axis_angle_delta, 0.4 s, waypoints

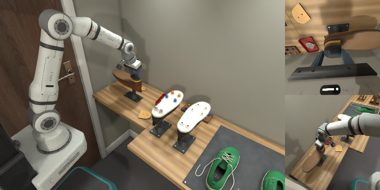R 608 -157 201, 32 -7 -94, 21 98 0, 58. Camera -224 -668 778, 70 39 -60, 48 -88 -1

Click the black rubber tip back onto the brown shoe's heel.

position: 0.1 0.1 -0.5; rotation: 0.54 0.04 0.84 0.6; gripper: 4.8
